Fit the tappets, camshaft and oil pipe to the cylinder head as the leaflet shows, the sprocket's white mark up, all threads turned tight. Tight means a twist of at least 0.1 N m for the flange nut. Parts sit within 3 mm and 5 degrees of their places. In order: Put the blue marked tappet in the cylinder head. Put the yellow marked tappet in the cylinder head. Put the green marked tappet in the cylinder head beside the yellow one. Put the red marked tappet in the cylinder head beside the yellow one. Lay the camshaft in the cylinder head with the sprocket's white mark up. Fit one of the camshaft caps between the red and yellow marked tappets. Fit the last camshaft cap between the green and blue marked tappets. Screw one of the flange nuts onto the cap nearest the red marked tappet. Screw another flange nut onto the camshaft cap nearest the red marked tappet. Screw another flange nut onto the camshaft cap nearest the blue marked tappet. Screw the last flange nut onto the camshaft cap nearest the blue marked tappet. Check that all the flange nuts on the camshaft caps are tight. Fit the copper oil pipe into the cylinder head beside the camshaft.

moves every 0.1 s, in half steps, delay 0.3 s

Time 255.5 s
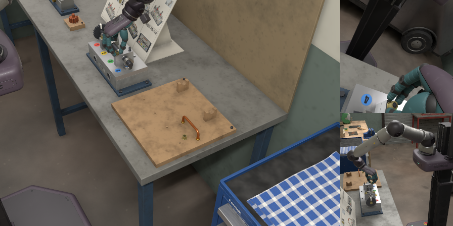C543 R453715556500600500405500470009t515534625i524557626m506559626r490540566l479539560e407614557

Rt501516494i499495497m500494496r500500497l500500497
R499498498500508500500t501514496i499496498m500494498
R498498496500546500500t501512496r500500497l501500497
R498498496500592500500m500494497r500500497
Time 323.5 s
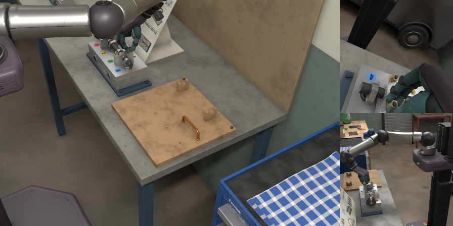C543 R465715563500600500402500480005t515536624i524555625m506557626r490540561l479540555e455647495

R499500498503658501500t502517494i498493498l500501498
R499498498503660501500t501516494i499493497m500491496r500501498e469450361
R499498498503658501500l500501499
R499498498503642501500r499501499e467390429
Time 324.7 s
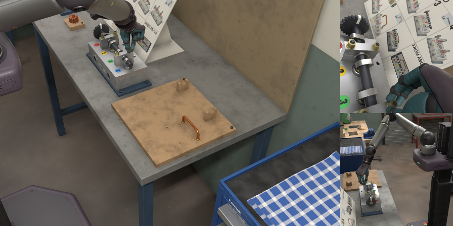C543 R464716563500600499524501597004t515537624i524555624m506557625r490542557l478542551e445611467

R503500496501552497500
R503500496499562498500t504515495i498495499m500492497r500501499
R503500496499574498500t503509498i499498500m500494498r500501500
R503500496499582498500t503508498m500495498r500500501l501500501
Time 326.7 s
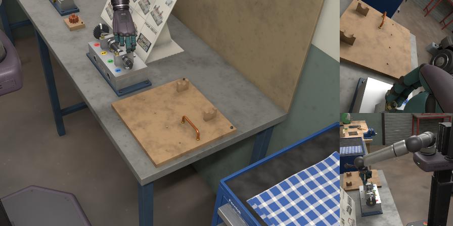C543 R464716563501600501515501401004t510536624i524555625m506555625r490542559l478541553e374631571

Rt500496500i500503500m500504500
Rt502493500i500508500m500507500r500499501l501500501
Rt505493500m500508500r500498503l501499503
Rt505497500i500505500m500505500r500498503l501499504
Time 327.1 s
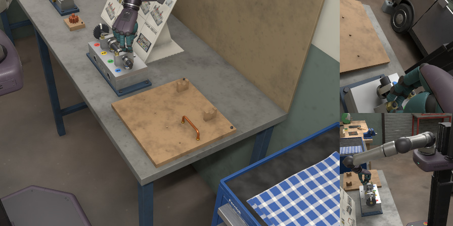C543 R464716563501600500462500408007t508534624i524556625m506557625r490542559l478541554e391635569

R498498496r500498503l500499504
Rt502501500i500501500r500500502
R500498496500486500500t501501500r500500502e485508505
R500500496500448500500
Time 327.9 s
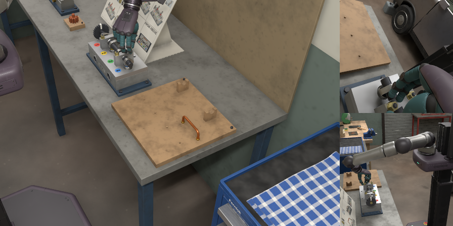C543 R465716563500600500465500406020t514529624i524564625m506565625r490540564l478539559e391635569

R498498496499362498500
R498498496499360498500
R498496496499362498500
R498498496499362498500
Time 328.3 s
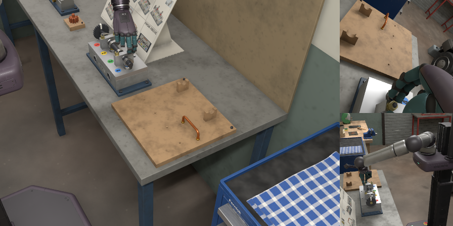C543 R465716563500600501536501407020t514529624i524564625m506564625r490540566l479539560e374630571

R498498496499376498500
R496496497500414496500
R497494499501452497500
R497496499501480497500t500501500
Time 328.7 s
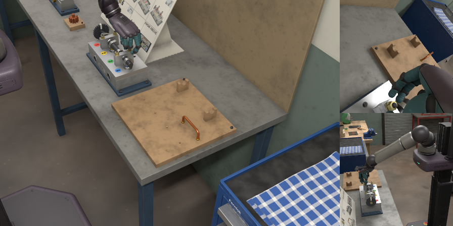C543 R465716563499600500585501447020t514529624i524564625m506564626r490540566l479539560e366617568

Rt499500500i500496500m500495500
hold
Ri500496500m500494500
Ri500496500m500494500
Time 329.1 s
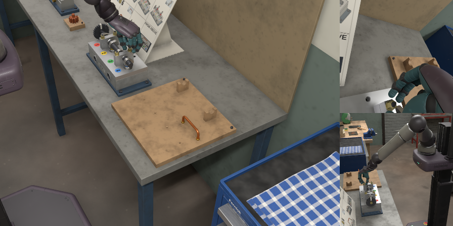C543 R464715563500600500598500481020t515529624i524564625m506564626r490540566l479539560e372604562

Ri500496500m500494500
Ri500495500m500497499
Ri500495500m500500499
Rt501504499i499499499m500496498
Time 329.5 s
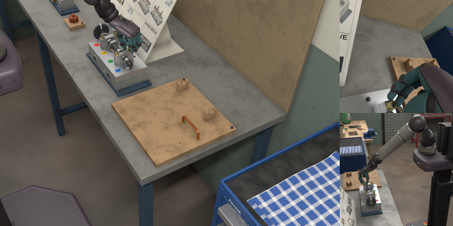C543 R465716563500600500598500482014t515529624i524558625m506557626r490540566l479539560e372604561

Rt501510498i498497498m500494498r500500498l500500498
Rt502515496i498495497m500491496r500500497l500500497
Rt502515495i498493497m499490495r500500497
Rr500500497l501500497
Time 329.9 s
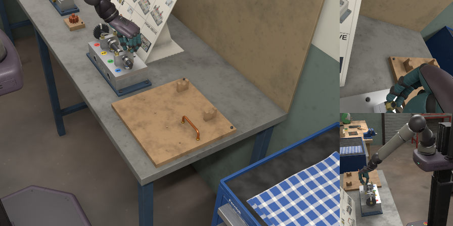C543 R465716563500600500598500482011t515529624i524556626m506556626r490540566l479539560e372604561

R496500497500514500500t501513496r500500497
R498498496500544500500t501508497i499495498m500492496r500500497l501501498
R499498498500576500500r500500497l500500498
R497498499500598500500t501510497i499494498l500500498
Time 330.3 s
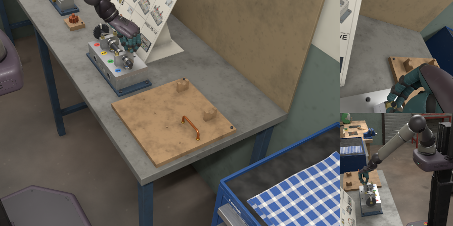C543 R465716563500600500598500482006t515534623i523556625m506555626r490540562l479539556e372604562

R497498499500608500500t501508498m500496498r500501497l500500498
R498498501502612499500t501510497m500495498l500501498
R500498500502612499500t501511497i499493498
R500498500500612500500t502513496i498492497m500493497r499501499l500501499
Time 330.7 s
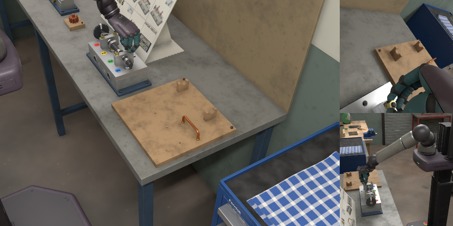C543 R464716563500600500585500448006t515534623i523556625m506553625r491540559l479540553e365615567

R500498500500606500500l500501499
R500498500500598500500m499492496r499502499
R502500499500586500500t504513496
R502500499500574500500
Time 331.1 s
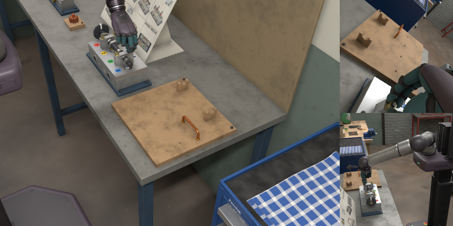C543 R464716563500600500542500409006t513534623i523555625m507554625r490541556l478541551e368629571

R501498497503558501500t504508498i500496499m500495498
R501498497503536501500t501501500i500499500m500499500r500499500
Rt501498500i500502500m500502500
Rt501496500i500504500m500504500
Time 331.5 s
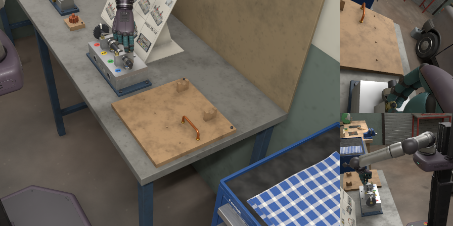C543 R464716563500600499498499400005t512534623i523555625m506554625r490543556l478542551e380634571

Rt501495500i500505500m500505500
hold
Rt500501500
hold
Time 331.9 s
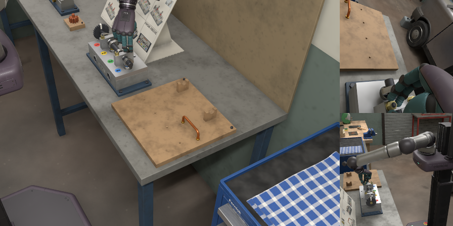C543 R464716563500600500486500401011t512531623i523558625m506557626r490542556l478542551e384634571

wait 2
R499486498e494502501
R499472498
R499462498t501500500i500502500m500505500r500499502l500499502
R498460496t502499501i500503501r500499506l500499503
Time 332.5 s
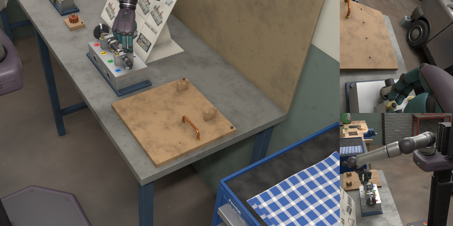C543 R464716563500600500486500401014t512531623i523561625m506560626r490542556l478542551e385634571

R498470496l501497504
Rt502499501i500502500l501499505
Rr500500502
Rr500500502l500500503
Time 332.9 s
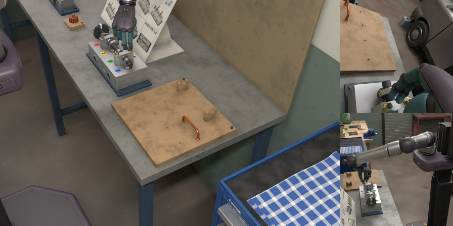C543 R464711563500600500486500401017t513531623i523562625m506563626r490541558l478541553e384633571

R501498497r500500502
Rr500500502l500500502
Rr500500502
Rt500495501i500506502m500496497
Rt500483502i498520503m499485485
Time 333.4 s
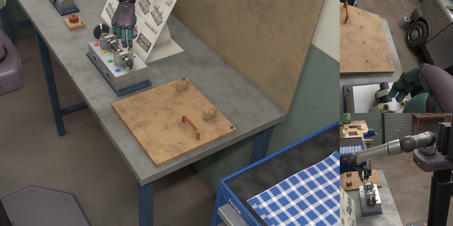C543 R464709563500600500486500401020t515530624i523564625m506565626r490541563l478539558e383632570

Rt500469501i495532501m499479468
Rt501466498i496532497m500487461
Rt501475496i494520495m501495467
Rm501500483
Rm501500493
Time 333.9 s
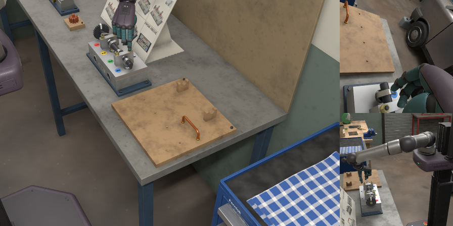C543 R464709563500600500486500401039t514513627i521585629m505548608r490541566l478539560e383632570

hold
Rm500500499
hold
hold
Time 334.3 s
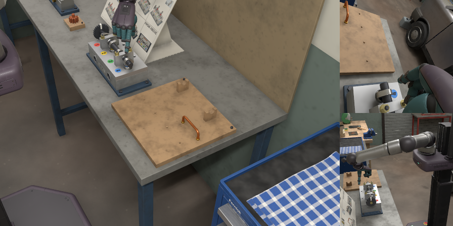C543 R464709563500600500486500401069t515489623i516602625m506544576r490541566l478539560e383632570

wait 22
R496494504500484500500t500508501i500497500
R490490512500466500500t500517501i500489500
R484488521500450500500t500516501
R481490525500444500500t500513500i500494498
R478494529500442500500t499514500i499491499
R479496530500442500500t499514500i499487500
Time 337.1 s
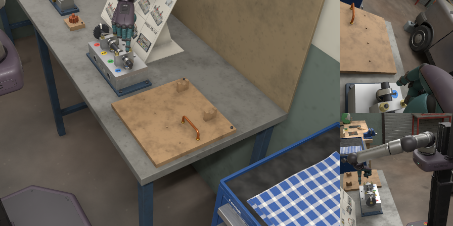C543 R464709564500600500495500400053t516500624i515592627m506544574r490541566l478539560e381631571

R478498531500442500500t500512500i500487500e433490500
R478498533500442500500t500509500i500488500
R478498533501444497500t500508500i500489500
R480500532501444497500t500498500i500498500
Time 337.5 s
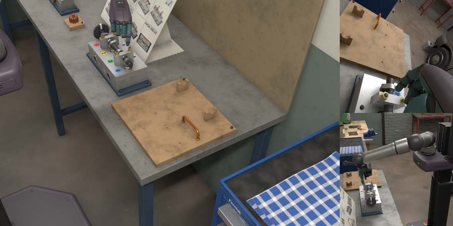C543 R461708569500600500526500403030t515517624i515580625m506544574r490541566l478539560e372628571

R479500530500446500500t501505499i501493499m500500498r500500499l501500499
R479500530500446500500t500503500i500497500m500499500r500500501l501500500
R478500531500446500500m500500501
R478502531500444500500t500501500i500499500m500500501r500500501
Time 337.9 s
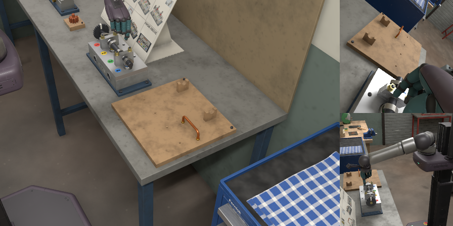C543 R458708574500600500550500413018t515524624i515570625m506544574r490541566l478539560e362626570

R478502531500444500500t501508498i501491498m500501498r500500498l500500498
R478502531500444500500t500503499i500497499m500501500r500499500l500499500
R478502533502442499500t501508498i501493498m500500498r500500498l500500499
R478504531502442499500t499496501i499505501m500500501r500500501l500500501
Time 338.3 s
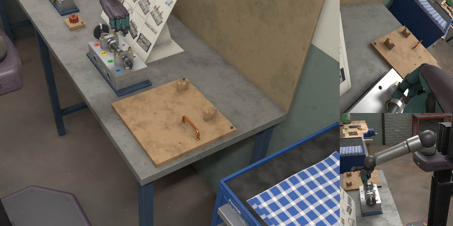C543 R455708580500600500575500434013t515527624i515566625m506543574r490541566l479539560e356622569

R479506530502440499500
R479508530500438500500
R483514524500440500500t500498501m500500501
R487520518500444500500
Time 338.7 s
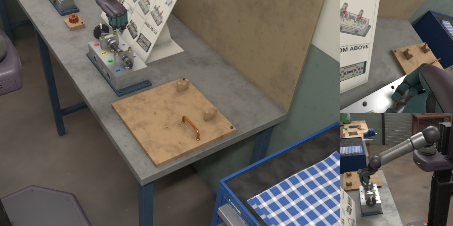C543 R452709584500600500590500456005t516532623i516561624m506544573r490540565l479539559e352617566

R492524511502460499500
R494526505
R496524502
R499520498
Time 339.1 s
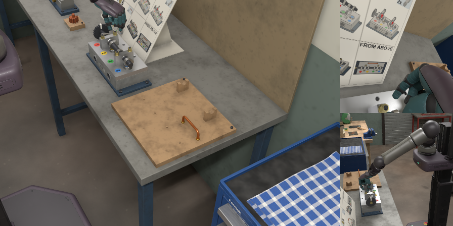C543 R449711589500600500599500490013t515527625i515566625m506544574r490540566l479539560e353610563

R501514497
R500506496500500500500
R499502498
hold
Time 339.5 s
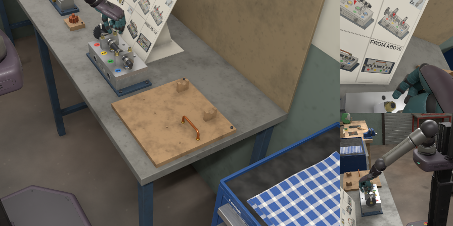C543 R449715590500600500600500497013t515527625i515566625m506544574r490540566l479539560e355609563

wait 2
R496502497500498500500
R496502497500496500500t500506500i500497501
hold
Rt500506500i500495500
Rt501507500i501493500
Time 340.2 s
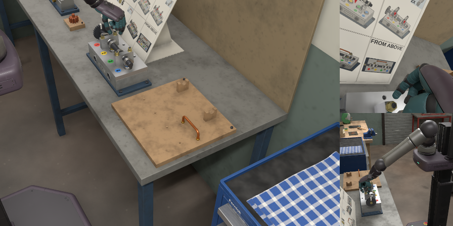C543 R448716590500600500600500497012t515528624i515566625m506544574r490540566l479539560e355610564

Rt501507500i501493500
Rt501502499i501493500
Rt501508498i501494498m500500499
Rt501512496i501491496m500500498r500500498l500500499
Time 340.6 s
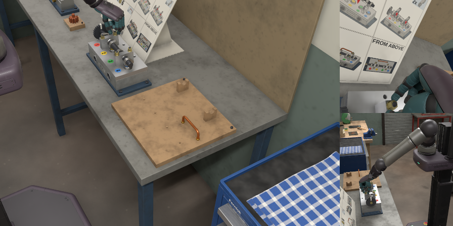C543 R448715590500600500600500499006t514531625i515561626m506544574r490540566l479539560e355609563

Rt501510497m500500497r500500497l500500498
Rt501510497i502491497m500500497
R498502496500502500500t501511497i502489497r500501498l501501498
R498502496500512500500t501512497i502488496m500500498r500501498l501501498
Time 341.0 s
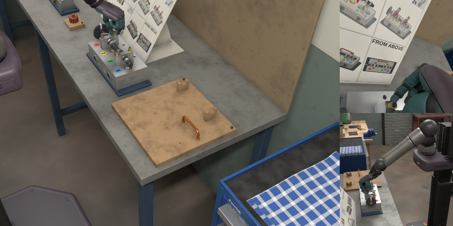C543 R448716590500600500600500499002t515534625i516558626m506544573r490540566l479539559e356609563

R498502496499526498500t501513497i502487496m500500498
R498502496499536498500t501514496i502486495m500500498r500500498l500500498
R498502496499542498500t502515495i502485494m500500498
R498502496500544500500t503516495i502484494e470560517
R499502494500546500500t504517494i503483493r500501499
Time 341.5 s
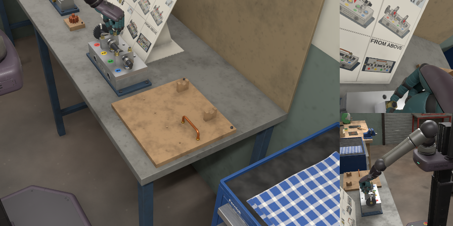C543 R448716590500600500600500494001t515535625i516558626m507544570r490541562l479540556e354610564

R499502494500546500500
R497502495500544500500t506519493i503481492m500500498r500501499l500501499
R498502496500534500500t506521492i502481492r500500499
hold
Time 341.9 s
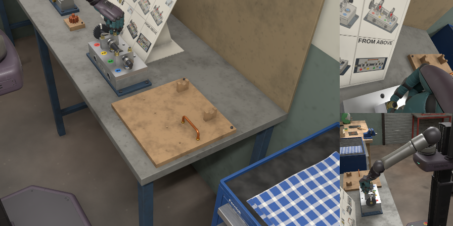C543 R448716590500600500596500473001t513535625i517557626m507544568r490541560l479540555e350619566

R498502496t507523492i501479491m500500499r500500499l500500499
Rt508524491i501478490r500501499
Rt509525490m500500499r500501498l500500499
Rt511526489i504477489
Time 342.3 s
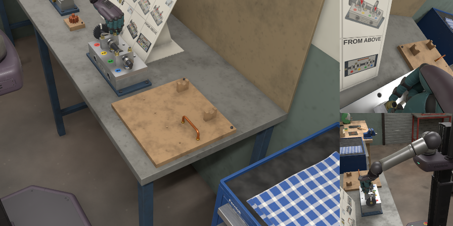C543 R448716590500600500589500455000t512536624i519556625m507544566r490542559l478541554e349624568

Rt509521493i503482493
Rt503507498i501494498r500500501
Rt499499500i499501500
Rt499496500i498503500
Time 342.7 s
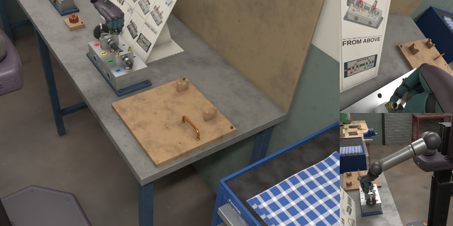C543 R448716590500600500589500454000t511535624i517556625m507544565r490543557l478541553e349625568

Rt500495500i499505500
Rt502491500i498508499m500499504r500498503l500500502
Rt504491500i498509499m500499505r500498504l500500503
Rt504495500i499504500m500500503r499500504l500500503
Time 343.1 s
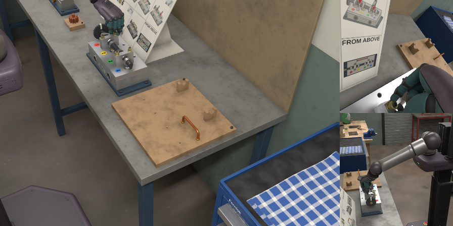C543 R448716590500600500589500454004t510533624i517560626m507544565r490543558l478541553e349625568

Rt502500500m500500502r499501503l500500503
Rt501502500m500500502r500500502
Rr500500502
Rm500500502l501500501
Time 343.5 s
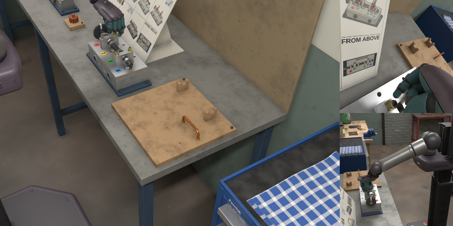C543 R448716590500600500588500453016t514525624i515568625m507543569r490541562l478541555e349625568

Rt500501500m500500502r500499501
Rm500500502r500499501l500499501
Rm499500502l500499501
R499496498m499501502
R501482497500498500500
R498466496500494500500
R488460490500478500500l501499501
R476464483500460500500
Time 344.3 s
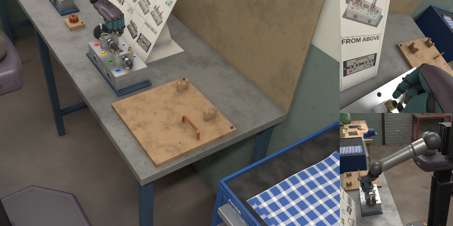C543 R448716590500600500588500453013t515527624i515567625m506543574r490540566l478540559e349625568

R462474474500446500500
R455482469500438500500
R453492468502436499500
R455500469502436499500
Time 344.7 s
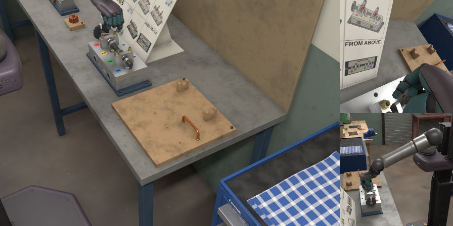C543 R447711589500600500592500461013t515527624i515567625m506544574r490540566l479539560e348619566

R463510476500442500500
R475518481500450500500
R486526489500466500500
R493528495
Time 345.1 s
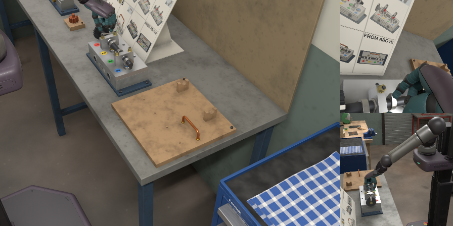C543 R440709585500600500600500493013t515527624i515567625m506544574r490540566l479539560e346605559

R496526497
R497520499
R498512496
hold
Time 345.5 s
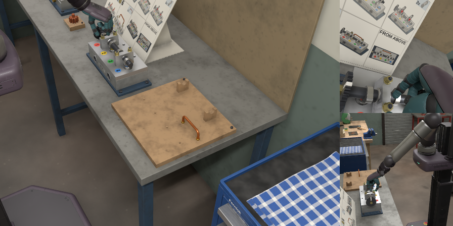C543 R437713583500600500599500515013t515527624i515567625m506544574r490540566l479539560e352598556

R500502496
hold
hold
R498502496500496500500i499499500
R498502496500492500500t500504500i500496500
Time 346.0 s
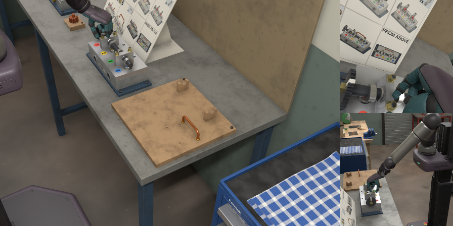C543 R437715583500600500599500516013t515527624i515567625m506544574r490540566l479539560e353599557

Ri500496500
Rt500504500i500495500
Rt500504500i500494500
Rt500504500i501494500
Rt500499500i501492499
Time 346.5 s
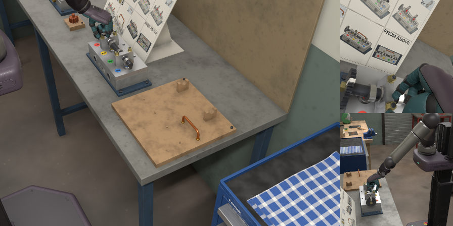C543 R437715583501600500598499519009t515531624i515565626m506544574r490540566l479539560e354598557

Ri501491499
Ri501491499
Ri501493500
Rt500501500
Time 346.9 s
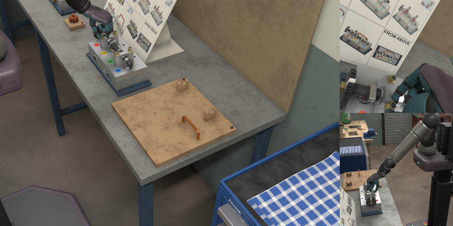C543 R437715583501600500598499519006t515531625i515561626m506544575r490540566l479539560e354598557

Rt501511497i502488495m500500498r500500499l500500499
Rt502521493i504478490m500500497r500500497l500500497
Rt503528489i506471484m500500497l501500497
R496504497499514503500t503526489m501500497r500500497
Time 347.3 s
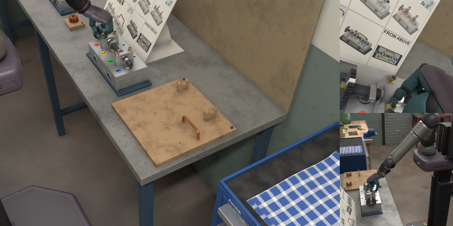C543 R438715583501600500598499519004t515531624i516557627m506544574r490540566l479539560e354598557

R496504497499528503500t503527489m501500497r500500497l501501497
R496504496501540502500i505472486m500500497
R496504496500546500500m500500497r500500497l500500498
R496504496500548500500m500500497r500501497l500500498
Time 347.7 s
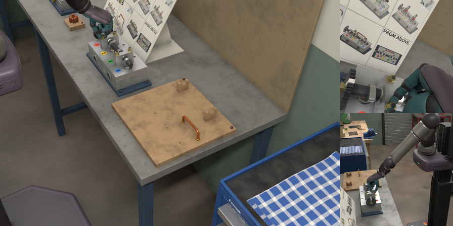C543 R438715583500600500599500516001t515533624i516555626m506544570r490540562l479539556e354598557

R496502496498550501500
R496502496498550501500t507527489m500500497r500501498l500501498
R496502496498550501500
R496502496500550500500
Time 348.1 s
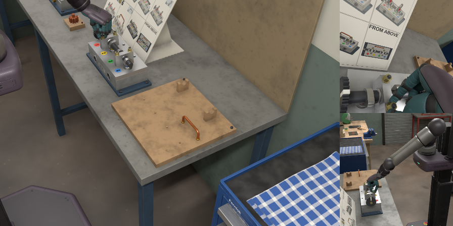C543 R438715583501600501600499493001t512534624i517555626m507544567r490541559l479540553e345607560

R496502496500548500500t510527489i504473486m500501498r500501499l500501499
R496502496500536500500
Rt512527489l500501499
Rt513527489r499501499
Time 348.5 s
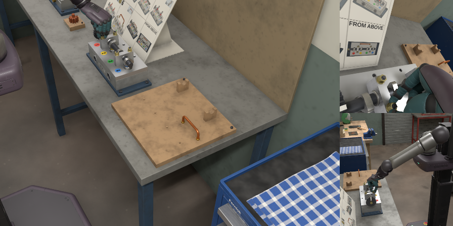C543 R438715583501600500595499468000t510534623i518554626m507544564r490541557l478541552e339617563

hold
Rt514528489i504474487
hold
Rt512521492i503480491
